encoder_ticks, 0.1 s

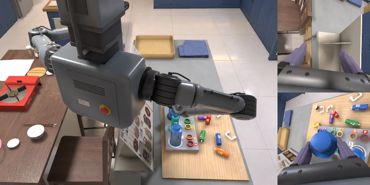R joints 56 59 -114 130 33 -76 -59, 414 -229 302, 70 -12 -70, -60 -64 -49, 67. L joints 76 63 -86 96 -48 -12 -46, 609 327 389, 52 -22 -83, 19 -91 36, 94. Torso joints 666. Base. Camera -638 -470 1304, 68 34 -65, 43 -90 -2
2685,2719,756,3531,2421,1188,1378,67,2911,2761,1072,3144,1504,1912,1527,94,666,0,0,2048

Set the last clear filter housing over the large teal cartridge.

2559,2707,981,3526,2194,1163,1215,61,2911,2761,1072,3144,1504,1912,1527,94,666,0,0,2048
